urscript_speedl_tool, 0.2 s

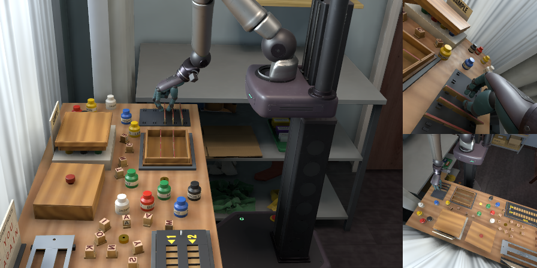R -96 849 1674, -7 100 0, -99 -7 -7, 12, tips 15 34 125, 24 60 125, 6 60 125, -10 40 66, -22 39 60. Base. Camera 1693, 2 50 87, 100 -5 0

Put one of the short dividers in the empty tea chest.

speedl(in_tool([0.002, -0.002, 0.030, 0.00, 0.00, 0.00]), a=5)
rq_move(223)
set_thumb([0.000, 0.000, 0.000])
set_index([0.000, 0.000, 0.000])
set_middle([0.000, 0.000, 0.000])
set_ring([0.000, 0.000, 0.000])
set_little([0.000, 0.000, 0.000])
set_base([0.000, 0.000, 0.00])
